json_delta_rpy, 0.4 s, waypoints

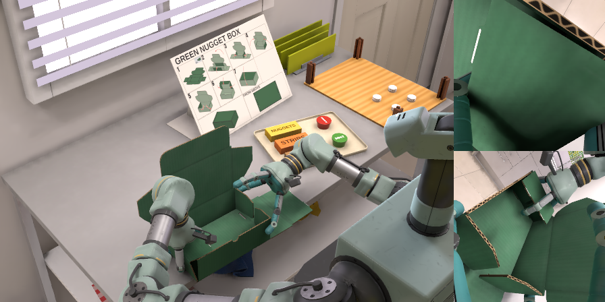R 527 -63 93, 7 95 -29, 88 8 48, 142, tips 0 -92 141, 74 43 145, -86 50 135. L 550 138 22, 7 -7 -99, -82 56 -10, 59, tips 0 34 145, 39 -23 145, -29 -16 145. Base. Camera -269 710 1164, 58 -52 -63, -66 -75 0

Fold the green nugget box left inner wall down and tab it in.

{"right": {"position": {"x": 0.1, "y": -0.1, "z": 0.0}, "rotation": {"roll": 0.0, "pitch": -0.1, "yaw": 0.0}, "thumb": {"thumb_x": 0.0, "thumb_y": 2.4, "thumb_z": 1.3}, "index": {"index_x": -0.9, "index_y": -0.4, "index_z": 0.6}, "middle": {"middle_x": 2.8, "middle_y": -2.6, "middle_z": 2.3}}, "left": {"position": {"x": -1.1, "y": -1.8, "z": 1.6}, "rotation": {"roll": -3.3, "pitch": 1.2, "yaw": 0.0}, "grip": 0.47, "thumb": {"thumb_x": 0.0, "thumb_y": 4.7, "thumb_z": 1.0}, "index": {"index_x": 2.2, "index_y": -0.9, "index_z": 1.5}, "middle": {"middle_x": -3.8, "middle_y": -3.4, "middle_z": 1.2}}}
